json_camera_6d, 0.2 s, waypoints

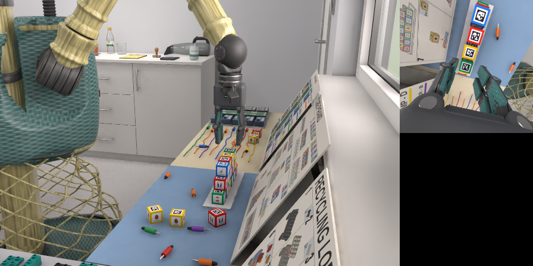R 82 9 1101, 1 96 29, -96 -7 25, 44. Base. Camera 1168, 0 -96 -29
{"arm": {"position": [0.082, 0.009, 1.101], "rotation": [-0.264, 0.277, -0.924, -0.965, -0.069, 0.255], "gripper": 0.044}, "base": [0.000, 0.000, 0.000]}

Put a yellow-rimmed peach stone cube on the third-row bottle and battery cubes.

{"arm": {"position": [0.065, -0.008, 1.076], "rotation": [-0.339, 0.270, -0.901, -0.941, -0.092, 0.327], "gripper": 0.044}, "base": [0.000, 0.000, 0.000]}
